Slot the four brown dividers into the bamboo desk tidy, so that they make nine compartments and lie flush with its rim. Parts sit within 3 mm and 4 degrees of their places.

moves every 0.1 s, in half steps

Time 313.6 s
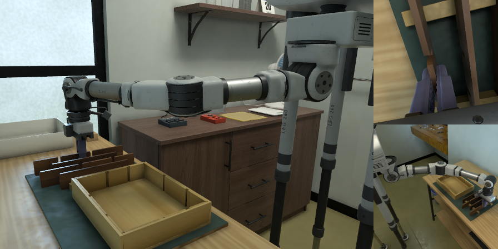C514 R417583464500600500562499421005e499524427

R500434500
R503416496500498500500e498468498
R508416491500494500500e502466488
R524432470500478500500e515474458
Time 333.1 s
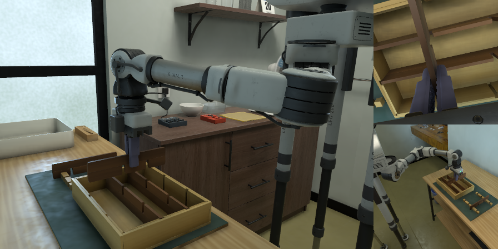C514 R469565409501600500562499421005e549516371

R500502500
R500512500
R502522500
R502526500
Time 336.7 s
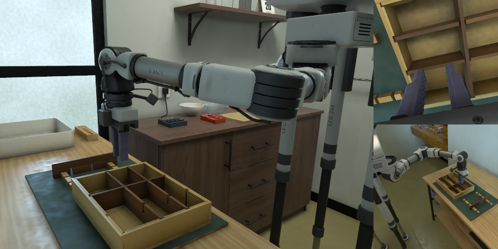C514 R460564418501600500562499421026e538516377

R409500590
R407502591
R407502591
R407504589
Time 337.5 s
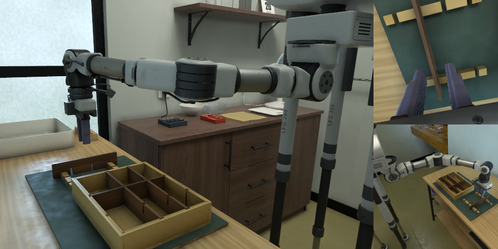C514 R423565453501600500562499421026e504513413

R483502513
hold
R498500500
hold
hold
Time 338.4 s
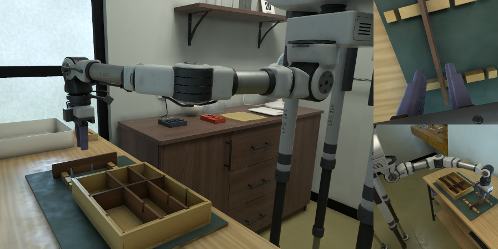C514 R422571454500600500562500421026e503516416

R500558500
R500556500
R500548500
R500540500500500500474
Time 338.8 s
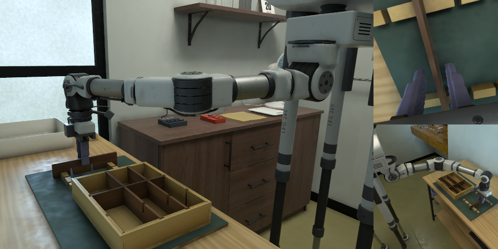C514 R422582454500600500562499421026e503521416

R500526498
R500516500
R500506500
hold
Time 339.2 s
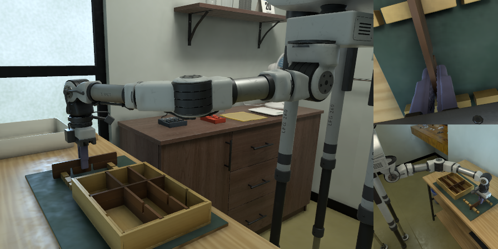C514 R422585454500600500562499421005e503523416

hold
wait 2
R500492500
R500482500
R500456500e500486498
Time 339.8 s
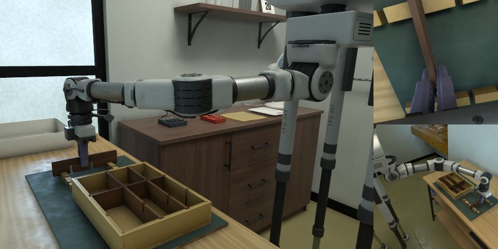C514 R422583454500600500562499421005e503522416

R500434500
R502418498500498500500
R505416495500492500500
R515432482500478500500
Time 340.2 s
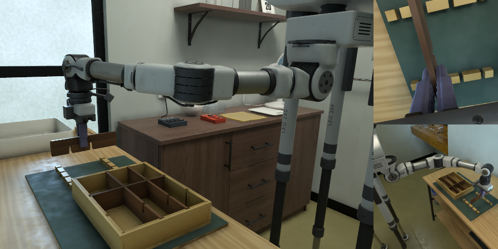C514 R423566454500600500565500424005e503516415

R528454470500460498500
R540476456500440498500
R550490448500428500500
R555498443500420500500
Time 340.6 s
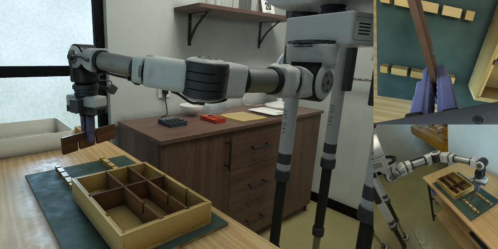C514 R430562446500600499588500453005e509513405

R555500441500418498500
R555502441500418498500
R555500441500418500500
R555500441500418500500e554510445
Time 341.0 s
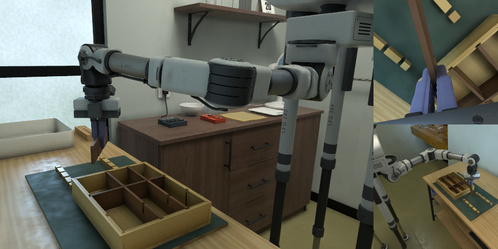C514 R444562432500600500598500519005e520513391

R555500441500418498500
R555500443500418498500
R555500443500418500500
R555498441500418500500
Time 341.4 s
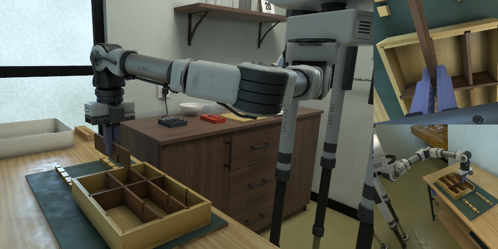C514 R455562419500600500571500571005e533515380

R555500441500418500500
R555500441500418500500
R555500441500418500500
R555500441500418500500
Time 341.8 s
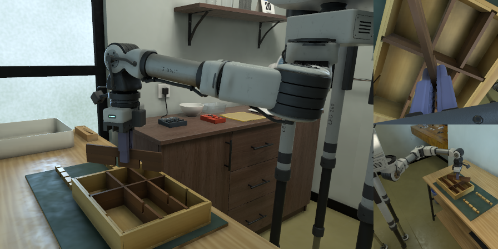C514 R467562407500600500519500598005e547515372

R555500443500418498500
R555504443500418498500
R555508443500420500500e567512479
R550512448500428500500
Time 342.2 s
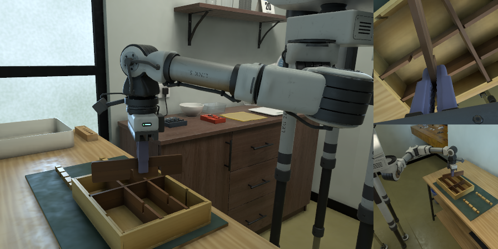C514 R479563395500600500461500592005e561516367

R542512455500438500500
R528508470498460500500
R513506484498478500500
R505502495
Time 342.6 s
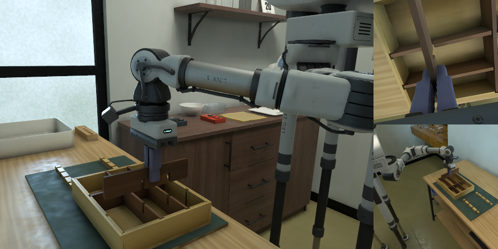C514 R484565390500600499438501579005e569517365

hold
hold
hold
R500512500
R502522502
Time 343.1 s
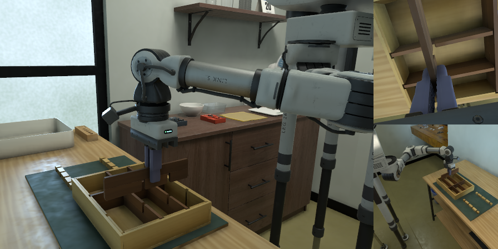C514 R484565390500600499438501579005e570517365

R504528503500500498500
R502528500
R500524500
R500520500
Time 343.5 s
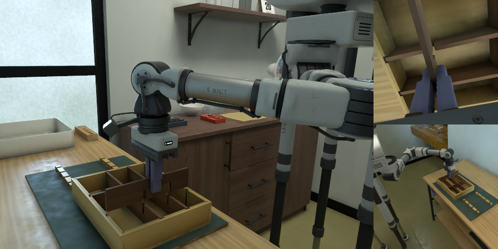C514 R485571390501600500438501579005e570520365

R500518500
R500520500
R500526500
R500530500
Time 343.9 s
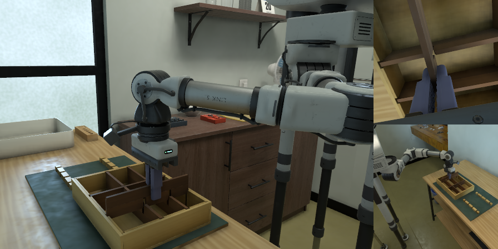C514 R485576390501600499438501579005e570522366

R500534500
R500534500
R500530500
R500524500
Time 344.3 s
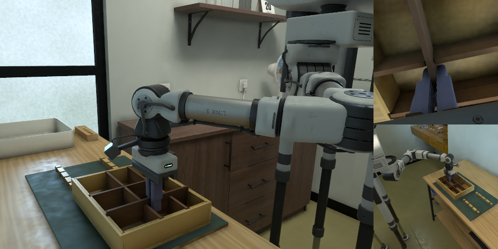C514 R485583390501600499438501579005e570525366

hold
R500504500
hold
hold
R500502500500500500521
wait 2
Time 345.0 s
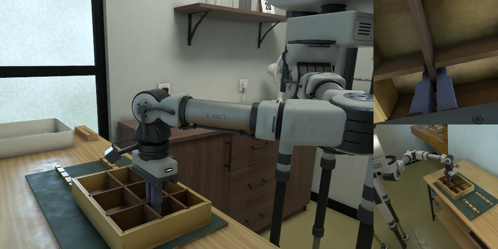C514 R485584390501600499438501579005e570526366

hold
hold
hold
R500498500
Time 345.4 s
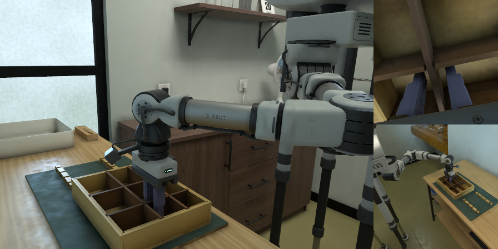C514 R485585390501600499438501579026e570526366

hold
R500496500
R500490500
R500470500
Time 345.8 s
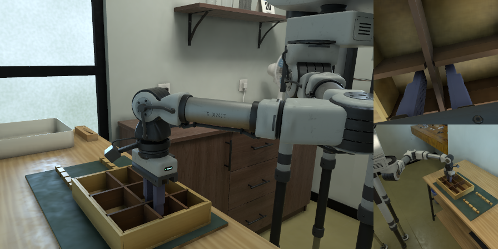C514 R485583390501600499438501579026e570526366

R500446500
R500424500500500502540e500472498
R498412498497500506540e507466497
R496408497491500515540
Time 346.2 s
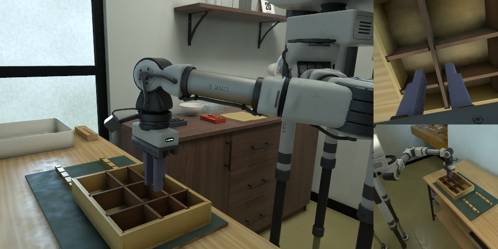C514 R484567390498600498438500579029e570520365

R493406495481500529540
R489410492472500544540
R487418492466500553540
R487440492464500557540
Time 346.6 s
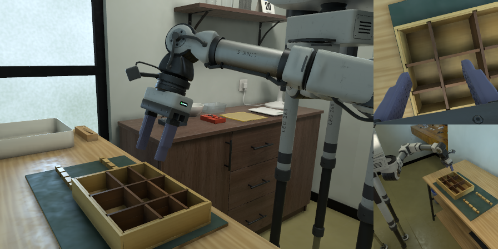C514 R482549388467591477439498579066e580512364

R487464492463500559540
R487480492466500557540
R489486494469500549538
R492490497477500537500
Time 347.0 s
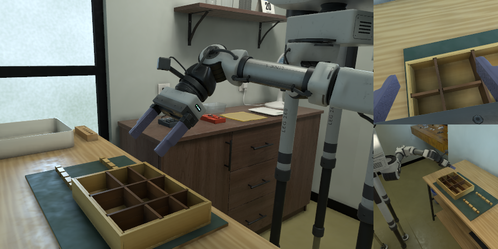C514 R480544387437565458440494580106e592517364

R496492499486500524500
hold
R500500500497500504500
hold
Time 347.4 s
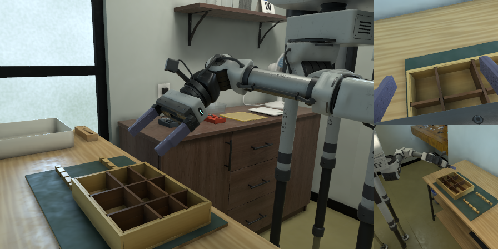C514 R479544387432558455441493580110e594520365

hold
hold
hold
hold
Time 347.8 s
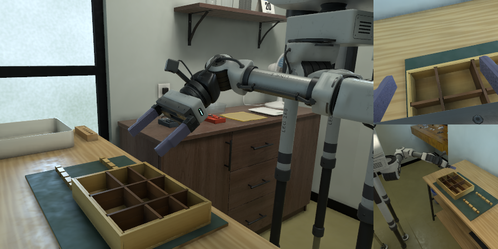C514 R479544387432558455441493580110e594520365

hold
hold
hold
hold
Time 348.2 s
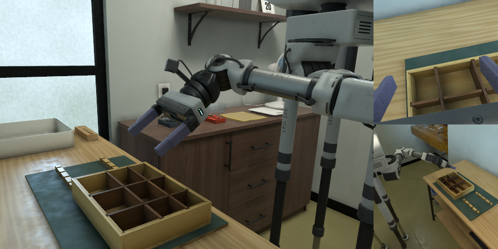C514 R479544387432558455441493580110e594520365

done
